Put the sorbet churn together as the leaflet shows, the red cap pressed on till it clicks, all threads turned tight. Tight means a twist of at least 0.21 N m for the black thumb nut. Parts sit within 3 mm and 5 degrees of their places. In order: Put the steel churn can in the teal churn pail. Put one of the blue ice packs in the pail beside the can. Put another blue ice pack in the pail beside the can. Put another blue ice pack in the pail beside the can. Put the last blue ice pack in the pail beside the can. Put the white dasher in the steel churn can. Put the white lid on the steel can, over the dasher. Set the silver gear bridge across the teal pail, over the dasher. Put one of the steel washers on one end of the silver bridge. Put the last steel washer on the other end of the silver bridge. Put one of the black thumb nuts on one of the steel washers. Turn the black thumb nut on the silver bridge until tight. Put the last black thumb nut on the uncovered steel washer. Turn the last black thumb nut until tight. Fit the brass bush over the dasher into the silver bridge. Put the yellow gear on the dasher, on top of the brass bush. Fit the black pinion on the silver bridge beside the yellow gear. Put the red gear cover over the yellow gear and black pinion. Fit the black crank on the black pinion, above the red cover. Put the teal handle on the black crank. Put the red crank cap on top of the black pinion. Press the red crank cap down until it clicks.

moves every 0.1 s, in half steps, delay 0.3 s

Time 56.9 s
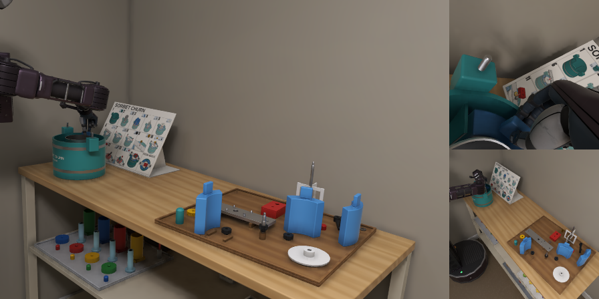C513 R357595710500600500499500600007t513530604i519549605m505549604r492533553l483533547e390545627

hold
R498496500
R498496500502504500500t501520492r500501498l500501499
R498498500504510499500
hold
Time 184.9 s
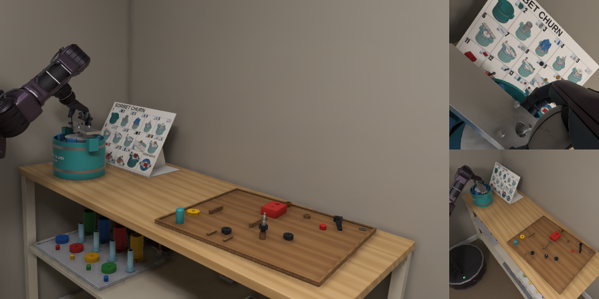C513 R356583690500600498575501566051t513507605i520571605m505571605r492536547l482535543e374514622

R496514499e509516508
R496514497e513520507
R498508498
hold
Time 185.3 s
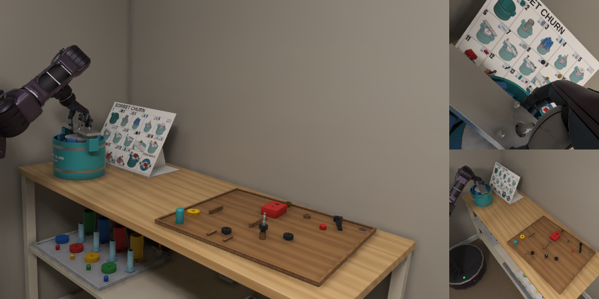C513 R356586691500600498575502566051t513507605i520571605m505571605r492536547l482535543e374516623

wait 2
R498500498t501526496i499487499m500487498
Rt500501500i500499500m500499500
Rt500498500i500502500m500502500
Rt500496499i500504500m500504500
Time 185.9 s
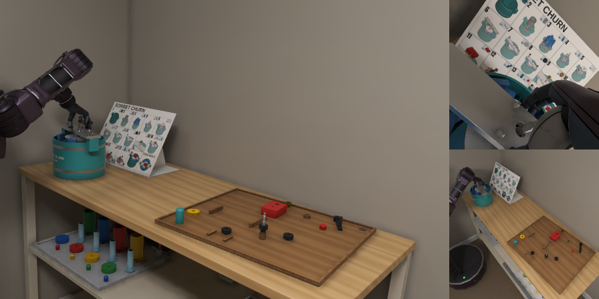C513 R356587690500600498575501566052t513507605i520572605m505572606r492536547l482535543e375518624

Rt500488498i500510500m500510500r500500501l500500501
Rt500490499i500511500m500511500r500497503l500499503
R498498500t500496500i500505500m500505500r500498505
Rt500503501i500496500m500497500r500499503l501499505
Rt500505501r500500502
